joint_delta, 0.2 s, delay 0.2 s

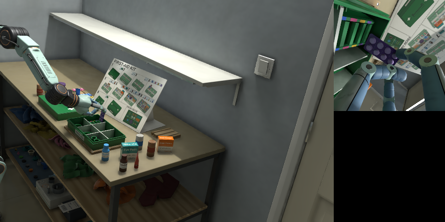R joints 70 73 53 85 62 -120, 420 -632 94, 89 0 -46, 46 -1 89, 27, tips 0 21 119, 19 10 147, -19 10 147. Torso joints 286. Base. Camera -393 -2008 779, 62 69 -38, 77 -62 14

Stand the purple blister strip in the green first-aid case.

R498495519513497480485t500500499i493499498m506499498
